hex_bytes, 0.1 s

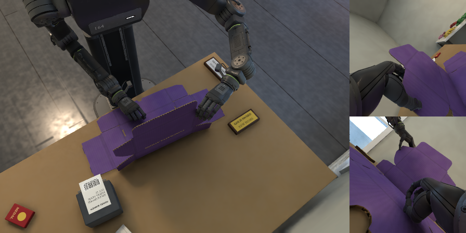R -123 1026 527, 47 73 -50, 50 -69 -53, 0, tips 14 37 87, 18 46 88, 5 37 57, -8 35 51, -18 34 46. L 109 840 462, -37 80 -47, 57 59 57, 64, tips 13 -1 105, 17 -78 105, 3 -77 105, -11 -73 102, -24 -74 92. Base. Camera 1038, 1 88 47, 100 -1 0

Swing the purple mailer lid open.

800800800800800800FFD8008008008008008008008008008008008008008008008298037FC7B381B714347800800800800800800800800800800800800800800800800800800
